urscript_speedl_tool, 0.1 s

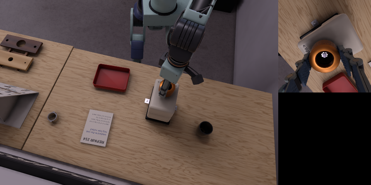R 123 633 319, -1 100 0, -53 0 -85, 58. Base. Camera 820, 2 91 42, 100 -3 0

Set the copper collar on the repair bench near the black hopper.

speedl(in_tool([-0.002, -0.003, -0.006, -0.02, 0.00, -2.02]), a=5)
rq_move(174)
set_base([0.000, 0.000, 0.00])
